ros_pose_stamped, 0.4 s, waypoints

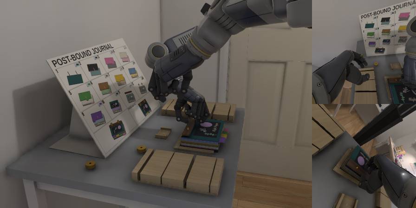R 445 -7 39, -2 23 -97, -100 3 3, 8, tips 17 30 107, 18 63 107, 6 44 68, -10 41 60, -22 40 55. L 460 162 191, 9 -33 -94, -95 -30 1, 26, tips 15 -26 124, 24 -67 125, 7 -67 126, -10 -41 66, -22 -39 60. Base. Camera 281 813 414, 30 -89 -34, -95 -31 -3
right_pose: {position: {x: 0.4448, y: -0.0072, z: 0.0395}, orientation: {x: -0.690, y: 0.714, z: 0.092, w: 0.074}}
right_gripper: {position: 0.0081}
right_thumb: {thumb_x: 0.0170, thumb_y: 0.0300, thumb_z: 0.1068}
right_index: {index_x: 0.0178, index_y: 0.0628, index_z: 0.1073}
right_middle: {middle_x: 0.0063, middle_y: 0.0435, middle_z: 0.0677}
right_ring: {ring_x: -0.0100, ring_y: 0.0415, ring_z: 0.0604}
right_little: {little_x: -0.0216, little_y: 0.0404, little_z: 0.0549}
left_pose: {position: {x: 0.4597, y: 0.1618, z: 0.1912}, orientation: {x: 0.795, y: -0.581, z: 0.136, w: 0.107}}
left_gripper: {position: 0.0259}
left_thumb: {thumb_x: 0.0146, thumb_y: -0.0264, thumb_z: 0.1242}
left_index: {index_x: 0.0240, index_y: -0.0674, index_z: 0.1251}
left_middle: {middle_x: 0.0066, middle_y: -0.0672, middle_z: 0.1256}
left_ring: {ring_x: -0.0100, ring_y: -0.0407, ring_z: 0.0656}
left_little: {little_x: -0.0216, little_y: -0.0392, little_z: 0.0597}
base: {forward: 0.0000, left: 0.0000, turn_left: 0.000}

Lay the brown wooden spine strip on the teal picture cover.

right_pose: {position: {x: 0.4449, y: -0.0072, z: 0.0386}, orientation: {x: -0.690, y: 0.714, z: 0.092, w: 0.074}}
right_gripper: {position: 0.0000}
right_thumb: {thumb_x: 0.0170, thumb_y: 0.0330, thumb_z: 0.1048}
right_index: {index_x: 0.0178, index_y: 0.0598, index_z: 0.1073}
right_middle: {middle_x: 0.0063, middle_y: 0.0435, middle_z: 0.0678}
right_ring: {ring_x: -0.0101, ring_y: 0.0416, ring_z: 0.0602}
right_little: {little_x: -0.0212, little_y: 0.0404, little_z: 0.0550}
left_pose: {position: {x: 0.4597, y: 0.1616, z: 0.1912}, orientation: {x: 0.795, y: -0.581, z: 0.136, w: 0.107}}
left_gripper: {position: 0.0263}
left_thumb: {thumb_x: 0.0147, thumb_y: -0.0262, thumb_z: 0.1243}
left_index: {index_x: 0.0240, index_y: -0.0677, index_z: 0.1251}
left_ring: {ring_x: -0.0100, ring_y: -0.0407, ring_z: 0.0657}
left_little: {little_x: -0.0214, little_y: -0.0393, little_z: 0.0597}
